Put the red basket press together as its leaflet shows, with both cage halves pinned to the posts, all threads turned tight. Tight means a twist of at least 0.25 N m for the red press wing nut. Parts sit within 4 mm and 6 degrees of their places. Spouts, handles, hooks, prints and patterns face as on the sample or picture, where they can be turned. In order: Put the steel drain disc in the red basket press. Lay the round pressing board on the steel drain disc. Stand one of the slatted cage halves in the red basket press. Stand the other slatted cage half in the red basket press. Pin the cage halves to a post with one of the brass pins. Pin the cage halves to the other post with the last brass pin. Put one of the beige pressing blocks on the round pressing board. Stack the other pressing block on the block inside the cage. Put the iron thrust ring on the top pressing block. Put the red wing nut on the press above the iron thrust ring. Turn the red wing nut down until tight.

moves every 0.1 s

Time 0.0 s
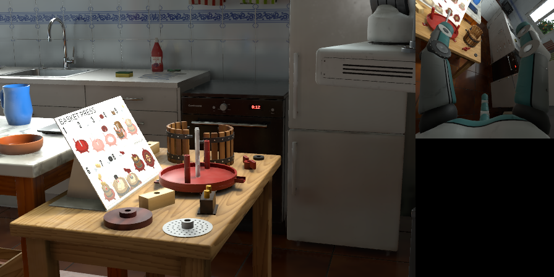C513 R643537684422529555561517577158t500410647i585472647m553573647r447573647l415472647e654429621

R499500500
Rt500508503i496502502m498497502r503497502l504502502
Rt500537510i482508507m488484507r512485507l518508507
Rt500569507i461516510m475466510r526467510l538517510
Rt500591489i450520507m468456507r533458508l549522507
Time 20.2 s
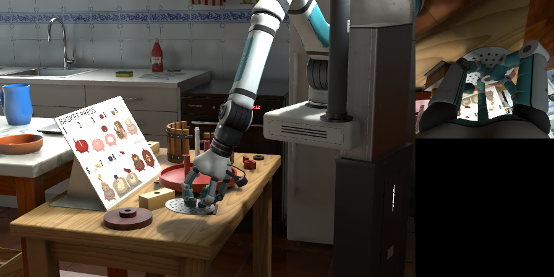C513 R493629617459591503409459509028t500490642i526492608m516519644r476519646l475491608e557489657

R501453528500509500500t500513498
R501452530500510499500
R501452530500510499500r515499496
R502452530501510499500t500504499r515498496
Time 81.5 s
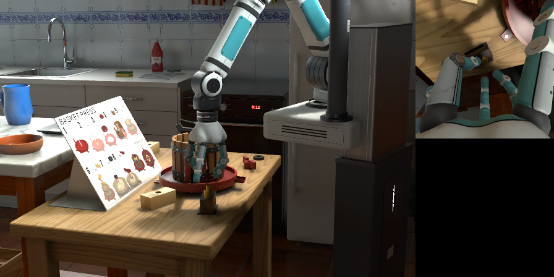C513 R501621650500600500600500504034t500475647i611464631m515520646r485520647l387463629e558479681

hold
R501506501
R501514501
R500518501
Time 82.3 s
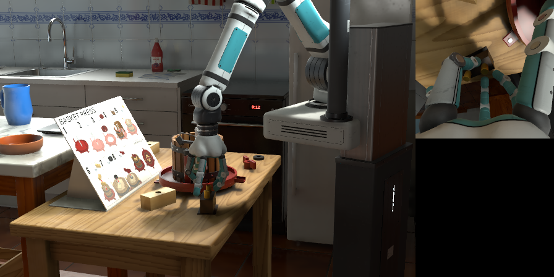C513 R501631651500600500600500504034t500475647i611464631m515520646r485520647l387463629e551483678

R501501500
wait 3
Rt500503500i502500498m498498500r502497500
Rt500505500m497496500r503496500
Rt500505500r503496500
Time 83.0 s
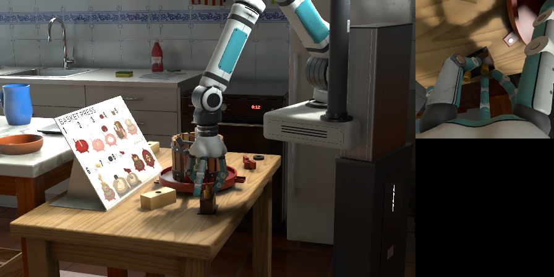C513 R501631650500600500600500504032t500476647i611464631m514520646r486519647l387463629e551483677

Rt500505500i502499498m497496500r503495500
Rt500505500m497496500r503495500
Rt500505500m497496500r503495500
Rt500505500m497496500r504495500
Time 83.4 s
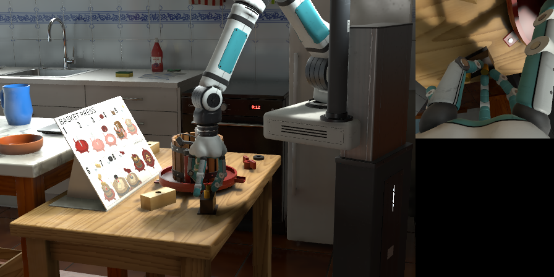C513 R501631650500600500600500504018t500483647i611464631m510514647r490513647l387463629e551483677

Rt500505500m497496500r504495500
Rt500505500m497496500r504495499
Rt500501499m499499499r502498498
Rt500507495i500500499m496495496r505494495l501500501
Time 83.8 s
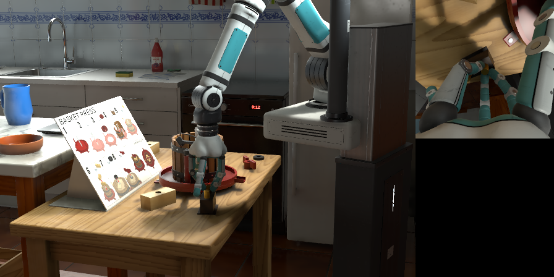C513 R501631650500600500600500504013t500486648i611464631m508512648r492511648l387463629e551483677

Rt500513491i497501502m493490493r508489492l504501504
Rt500517489i495502505m491488491r509487490l507502506
Rt500516491i494502505r509487491l507502506
Ri496501503l506502505
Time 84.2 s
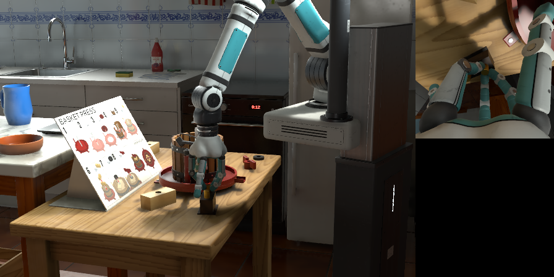C513 R501631650500600500600500504010t500487646i605466636m508511646r492510647l393465634e551483677

Rt500513493i496501503m493491494r508489493l506502505
Rt500511494i496501503m495492495r506491494l506502505
hold
hold
